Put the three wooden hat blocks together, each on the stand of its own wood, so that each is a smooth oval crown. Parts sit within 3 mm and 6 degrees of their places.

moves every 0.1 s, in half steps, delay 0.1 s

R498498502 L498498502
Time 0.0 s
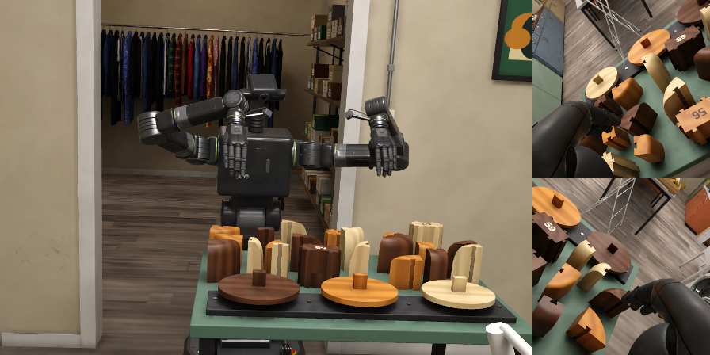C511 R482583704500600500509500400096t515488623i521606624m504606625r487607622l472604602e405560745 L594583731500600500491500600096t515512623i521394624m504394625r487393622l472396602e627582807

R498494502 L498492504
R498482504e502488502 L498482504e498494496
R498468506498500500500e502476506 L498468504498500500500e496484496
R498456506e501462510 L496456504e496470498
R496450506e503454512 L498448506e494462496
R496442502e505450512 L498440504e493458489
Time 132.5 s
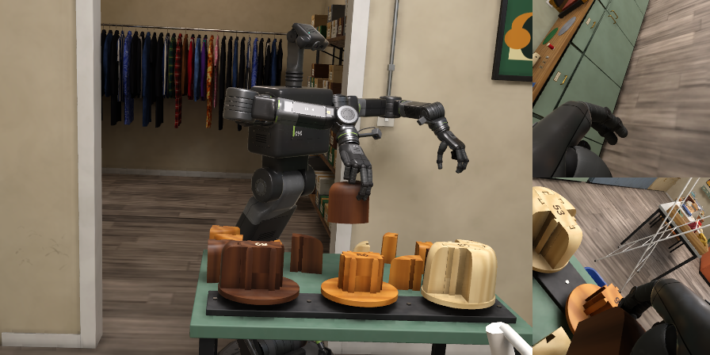C511 R565586650493599491532494405049t516513624i524578625m507577625r489543556l478542550e481531677 L674589791501600500432500573061t516491624i524415626m506415625r490460566l478461560e633542884

R405496425500516500500
R407496427498516500500
R407496427498516502500
R407496425498516500500
R409496425498516500500
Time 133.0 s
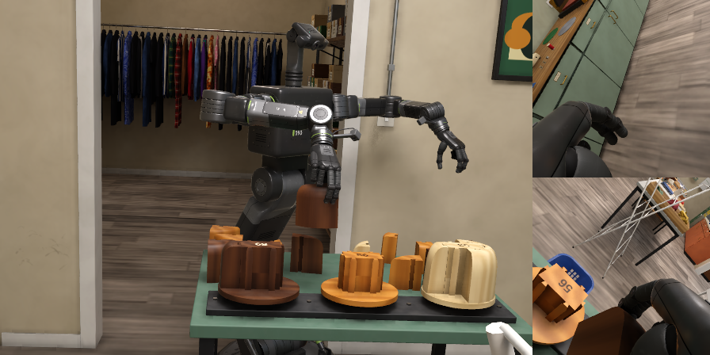C511 R542585631492599492518494402049t516513624i524578625m507577625r489543556l478542550e464533679 L674589791501600500432500573061t516491624i524415626m506415625r490460566l478461560e633541884

R409496427498516500500e463500513
R409498427500516500500
R407496427500518500500t503545485m499477493
R409496427498518500500
R409496427498516500500
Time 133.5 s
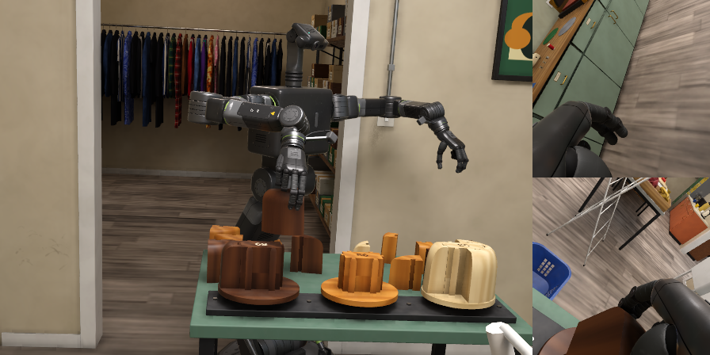C511 R517585610491599494503494400049t516513624i524578625m507577625r489543556l478542550e455535682 L674589791501600500432500573061t516491624i524415626m506415625r490460566l478461560e633542884

R411498430498516502500
R414500434498514502500
R436506447498512500500e504500498
R456514467e504498498
R479512484498504500500
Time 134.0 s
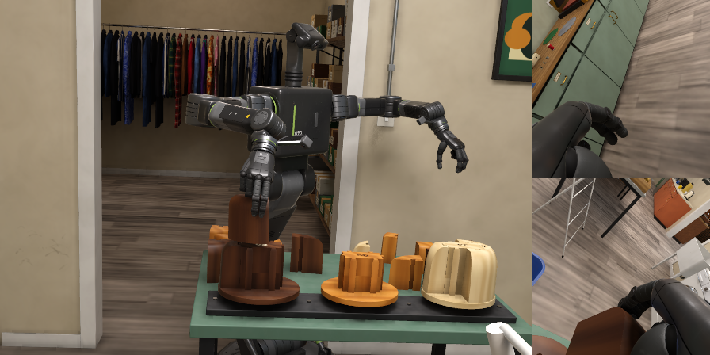C511 R497587594490599494491493401049t515513624i524578625m507577626r489543556l478542550e454537683 L674588791501600500432500573061t516491624i524415626m506415625r490460566l478461560e633541884

hold
hold
R502496502
hold
R500498502500500502500
R502500502502500504500
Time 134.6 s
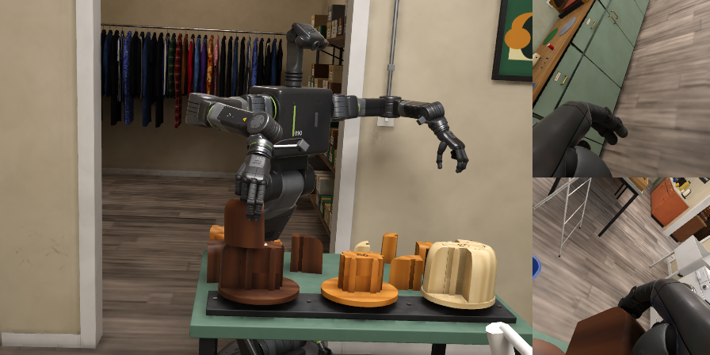C511 R496589592490599494490493401049t515513624i524578625m507577626r489543556l478542550e454537683 L674589791501600500432500573061t516491624i524415626m506415625r490460566l478461560e633542884

R504506504501500508500
R504508504501500510500
R504510504501498508500
R502508502
R500506502
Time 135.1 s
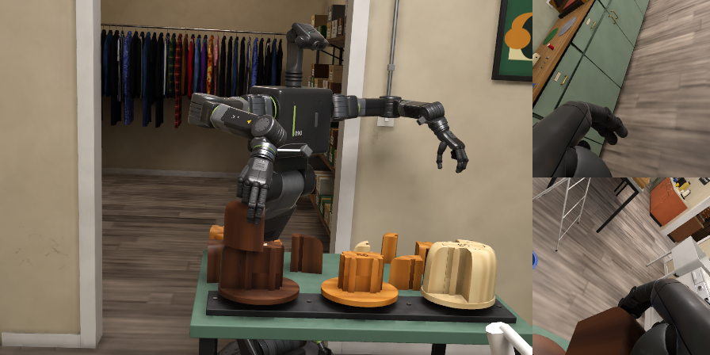C511 R496591593485599495490493401049t515513624i524578625m507577626r489543556l478542550e456537682 L674589791501600500432500573061t516491624i524415626m506415625r490460566l478461560e633542884

R498504502
R500504502
R500504502
R500504502
R500506502
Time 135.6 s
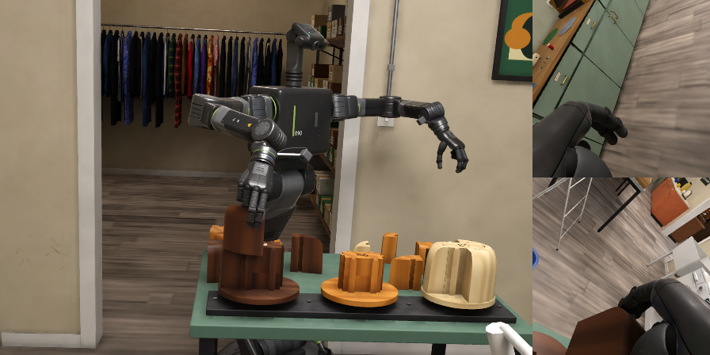C511 R496593593484599495491493401049t515513624i524578625m507577626r489543556l478542550e456538682 L674589791501600500432500573061t516491624i524415626m506415625r490460566l478461560e633542884

R500508502
R500504502
R500500502
hold
hold
hold
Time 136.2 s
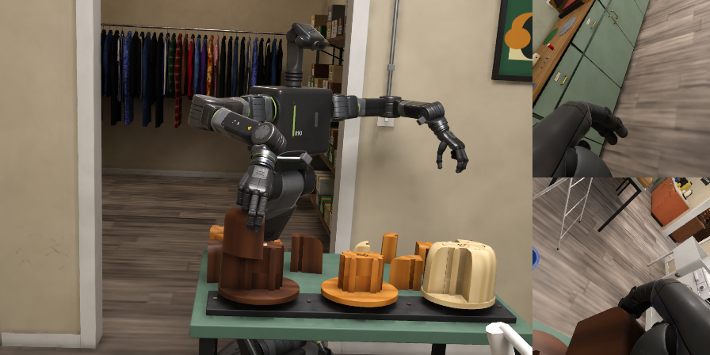C511 R496595593484599495491493401049t515513624i524578625m507577626r489543556l478542550e456538682 L674589791501600500432500573061t516491624i524415626m506415625r490460566l478461560e633542884

hold
R502496502
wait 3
R502514502502502500500
R502534502504502500500
R500552500504500500500
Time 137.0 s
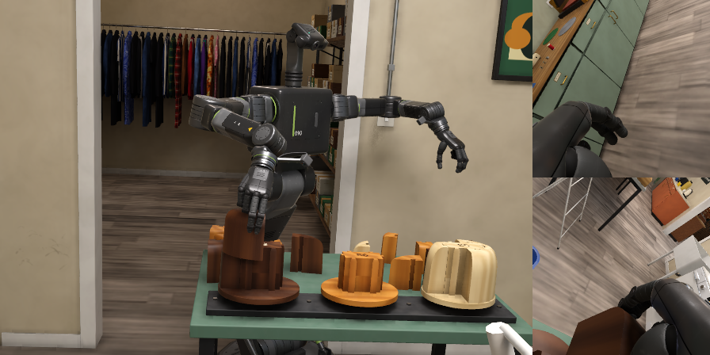C511 R496596593484599495490494401049t515513624i524578625m507577626r489543556l478542550e457539681 L674589791501600500432500573061t516491624i524415626m506415625r490460566l478461560e633542884

R500554500t502535491i499483497m499482494
R500544502t500512499i500494500m500494499
R500528502500500498500t500499500i500501500m500501500
Rt500499500m500501500
Rt500499500i499502500m500502500
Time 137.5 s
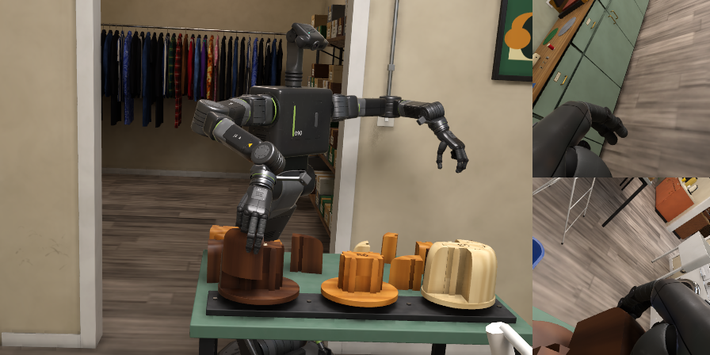C511 R496608593485599497490496401053t515511625i524579626m507578626r489543556l478542550e459542680 L674589791501600500432500573061t516491624i524415626m506415625r490460566l478461560e633542884

Rt501498500i500502500m500502500
Rt500494500i500507500m500506500r500499502l500499501
Rt500492500i500511500m500510500r500498506l501498505
Ri500509500r500499505l501498504
Rt500497500i500503500r500499503l501498506
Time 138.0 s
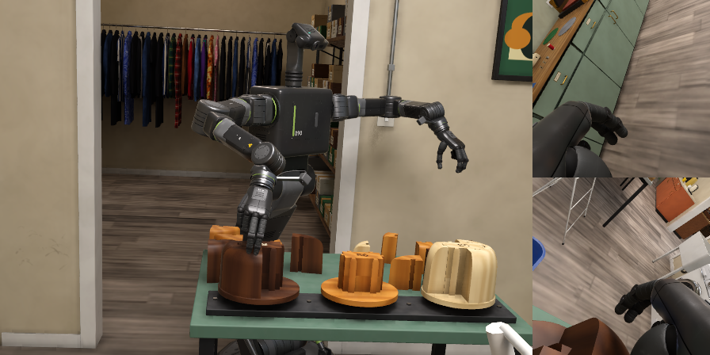C511 R496608593485599497490496401063t515507625i524586626m507584626r490542558l478541552e459543680 L674589791501600500432500573061t516491624i524415626m506415625r490460566l478461560e633542884

R502490506500498500500m500501499r501498504 L494492496500502500500
R505476514500496500500t500501500l500500504 L487478483500506500500
R514462535500486498500l501500502 L469470460500514500500
R524454562502474496500r500500502l500500502 L449474434500524500500
R530454582502466494500 L432488419500530500500t499503500i500498500m500498500
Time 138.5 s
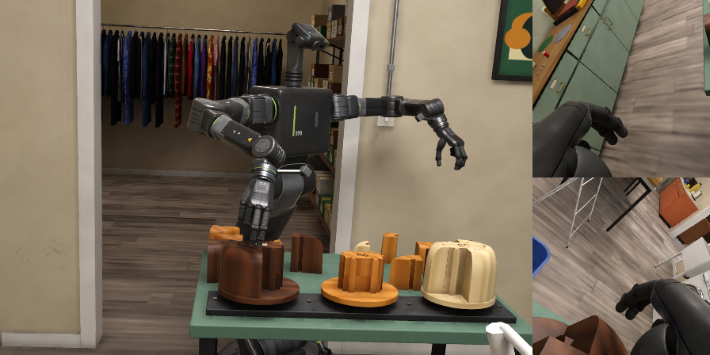C511 R498603597486599496497496400070t515504625i524589626m507589625r491539564l479539559e456541682 L670585786501600500437500577061t516491624i524415626m506415625r490460566l478461560e635541882

R536454591503462492500 L426498413500532500500
R536458593505462492500r500501501 L426508413500530500500e535482434
R538460591504462494500 L428516413500530502500t500501500e535484428
R538464591506462494500 L430524415498530502500e531490426
R538468591506460494500 L430530415498532502500e528494418
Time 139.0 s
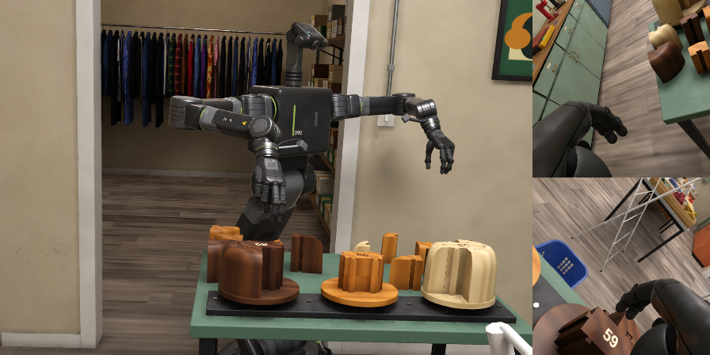C511 R507593619492600495528497404070t515504625i524589626m507589625r491540566l478539560e440540690 L652586764501600501459500591066t515494624i524413626m506413625r490460566l478461560e644537867

R538474591507460492500 L432534417500530500500
R536482591506462494500 L434536419500530500500
R536482587506462494500 L432538417498530500500
R532494580506466496500 L436544419498528500500
R527498566506472496500 L435546421498528500500
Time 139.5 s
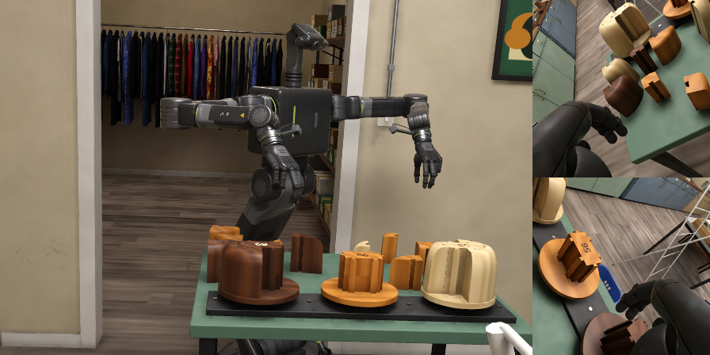C511 R516588641498600498557499418070t515504625i524589626m507589625r491540566l478539560e432541696 L635596742500600501485500599066t515494624i524413626m506413625r490460566l478461560e650537845

R521498550504480496500 L435548421498528500500e501516402
R512498527502488498500 L437548423498528500500
R505498512 L437550423500526500500
R502500504502498500500 L437552425500526502500
L437554423500528502500
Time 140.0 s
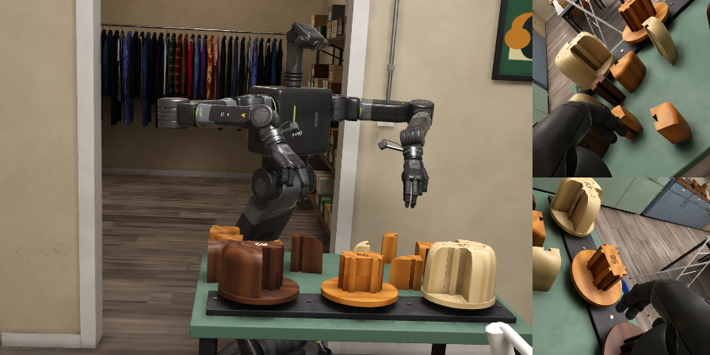C511 R519588649499600500567500426070t515504625i524589626m507589625r491540566l478539560e430541698 L619608722500600501509499600066t515494624i524413626m506413625r490460566l478461560e650542820

L441552428498526500500e470532410
R500496504 L445550434498524500500e468530420
L457544451498518500500e470524436
L476538472498512500500e480526465
L493526491e491516485
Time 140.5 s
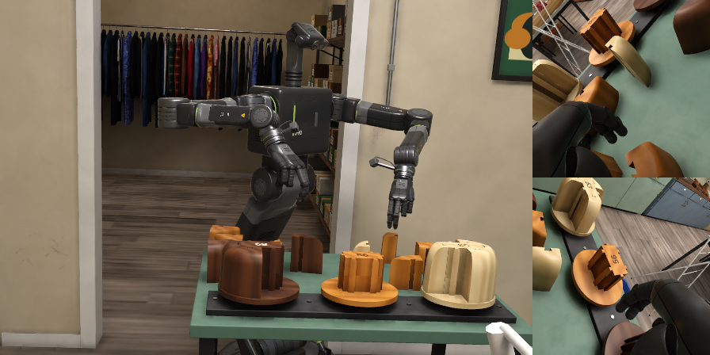C511 R519588649500600500567501426070t515504625i524589626m507589625r491540566l478539560e430541698 L606621706500600501528499596066t515494624i524413626m506413625r490460566l478461560e643550799

R502496504 Le496512496
hold
L500498504
hold
hold
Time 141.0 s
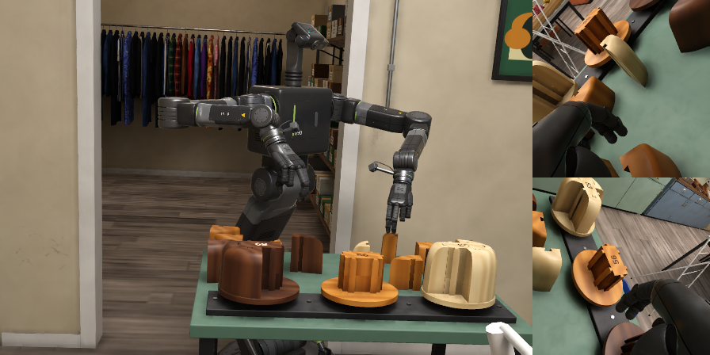C511 R520588649500600500567501426070t515504625i524589626m507589625r491540566l478539560e430541698 L605624705500600500530500596066t515494624i524413626m506413625r490460566l478461560e642552797

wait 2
L504496504
hold
L504496504
hold
R500496504
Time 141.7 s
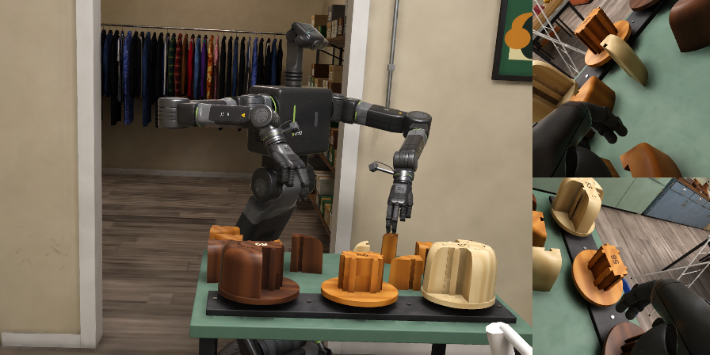C511 R519588649500600500567501426070t515504625i524589626m507589625r491540566l478539560e431541698 L606624705500600500530500596066t515494624i524413626m506413625r490460566l478461560e642552797

hold
L500500502
R502498504 L498512502
L496530502t500498500i500501500m500502500
L496544502t500494500i500505500m500505500
L498548502
L500540504t500495500i500505500m500505500
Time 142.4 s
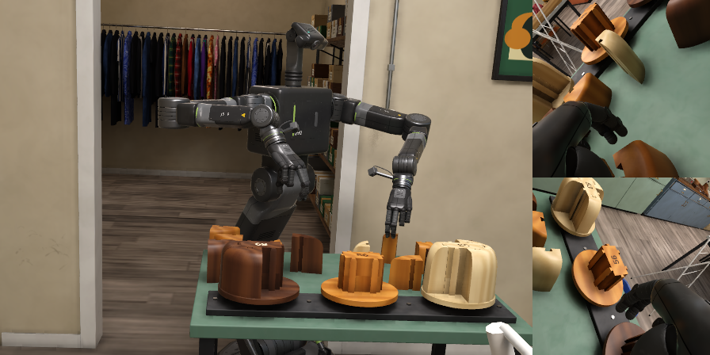C511 R520588650500600500567501426070t515504625i524589626m507589625r491540566l478539560e431541698 L605628705500600500529500596065t515493624i524413626m506414625r490460566l478461560e641556797

L500526504t500496500i500505500m500505500e496510498
L502512502t500496500i500505500m500505500e498502498
Lt500496500i500505500m500505500e498500496
L500498502t500496500i500505500m500505500
Lt500496500i500505500m500505500
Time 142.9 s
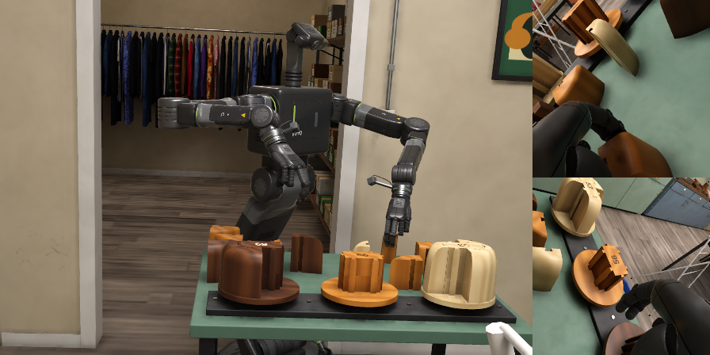C511 R520588650500600500567501426070t515504625i524589626m507589625r491540566l478539560e431541698 L605635705500600500529500596048t515485624i524422626m506423626r490460566l478461560e640559796

Lt500501500i500506500m500501500
Lt501487498i499506499m500506498l501500499
Lt502470493i498513497m500513496r500500497l501500497
Lt504455484i498519494m500520492
Li498521494
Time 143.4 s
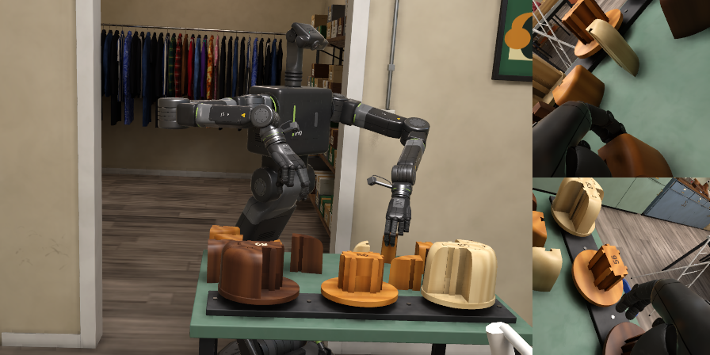C511 R520588650500600500567501426070t515504625i524589626m507589625r491540566l478539560e431541698 L605635705500600500529500596042t515483624i524426626m506426625r490460565l479461559e640559796

Lt504457484i498523494m499522492r500500497l500500498
Ll500500498
L502490502500498500500r500500497l501500498
L506472500500494500500t505457484r500500497l501499498
L516446497500488500500
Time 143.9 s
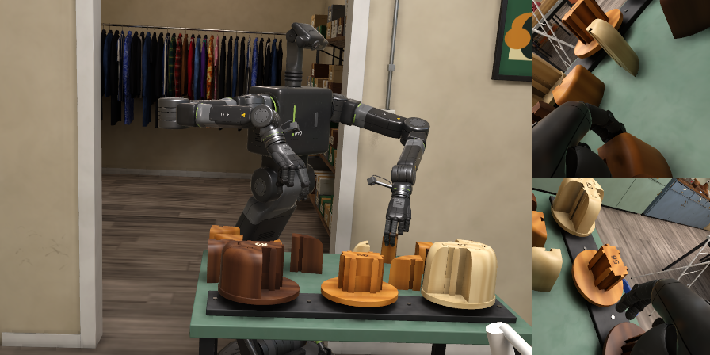C511 R520588650500600500567501426070t515504625i524589626m507589625r491540566l478539560e431541698 L605635705500600500529500596041t515482624i524426626m506426625r491460561l479461555e640559796

L528422494500476500500i497523493r500499497l500500498
L539410491500466502500l500500498
L545406489500460502500e510452507
L545412489500460502500e506448500
L545416487500460500500r499499499l500499499
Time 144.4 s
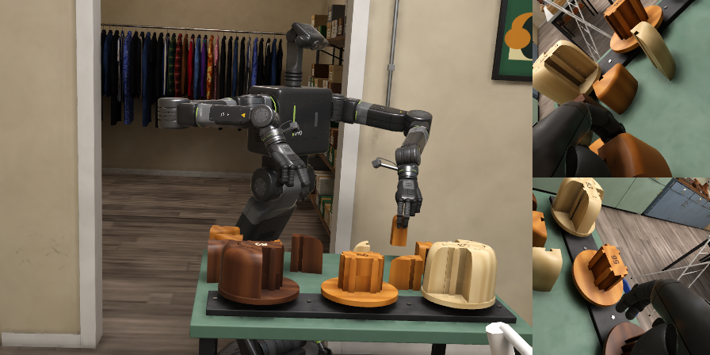C511 R520588650500600500567501426070t515504625i524589626m507589625r491540566l478539560e431541698 L611620703499600500511500599041t515482624i524426625m506426625r491459557l479460552e643550799

L545422487500460500500
L545426487500460500500
L543436489500460500500t505457483r500498499l500499499
L543444489500460500500
L543454489500460500500
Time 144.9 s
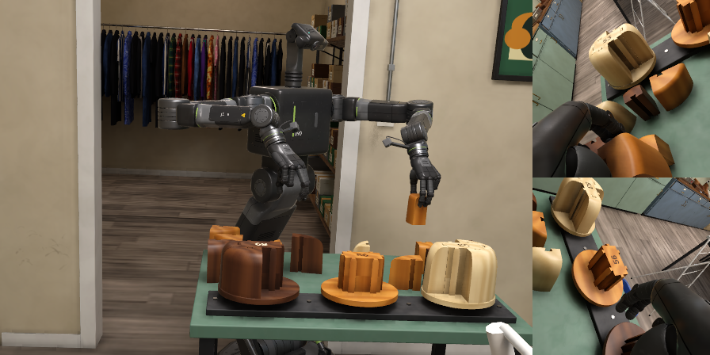C511 R520588650500600500567501426070t515504625i524589626m507589625r491540566l478539560e431542698 L624599699498600500473500596041t515482624i524426625m506426625r490458556l478459551e643540798

L545468489498460500500
L545480489498462500500
L541494491500464502500e488492477
L535502490500470500500
L524512496500478500500
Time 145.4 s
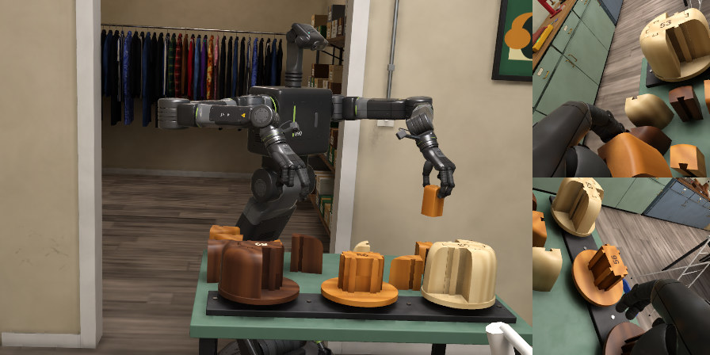C511 R520588650500600500567501426070t515504625i524589626m507589625r491540566l478539560e431542698 L635593696498600499443500582041t515482624i524426625m506426625r490457555l478458550e641536794

L512514499500488500500
L506508502500494500500
hold
hold
hold
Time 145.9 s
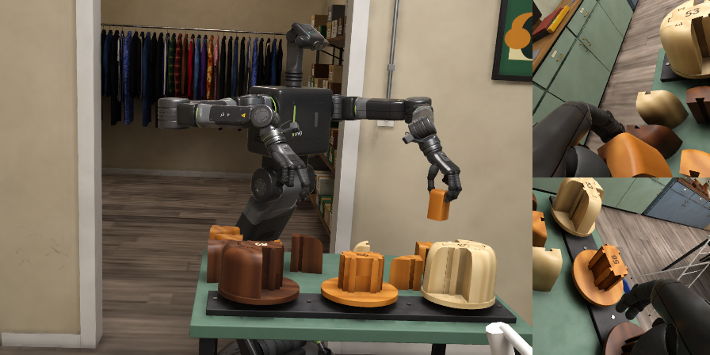C511 R520588650500600500567501426070t515504625i524589626m507589625r491540566l478539560e430541698 L638595695498600499434499575041t515482624i524426625m506426625r490457555l478458550e639537792

B501500498
B503499491
L500498502 B508497479
B513495466
B518493453
B521491442
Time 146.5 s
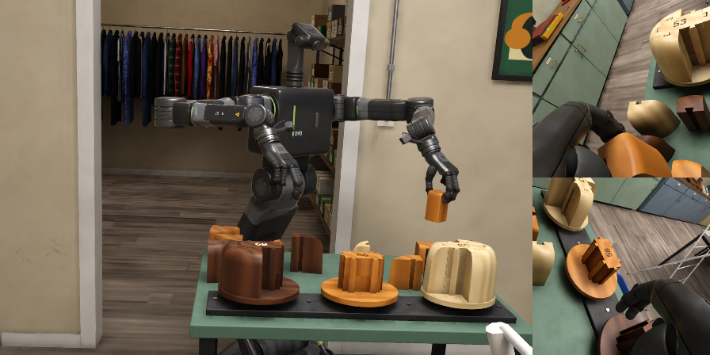C511 R513588648500600500563500423070t515504625i524589626m507589625r491540566l478539560e427541700 L634595687498600499438500578041t515482624i524426625m506426625r490457555l478458550e640537783

B524490434
B527489427
B528488422
B529487419
B529487418
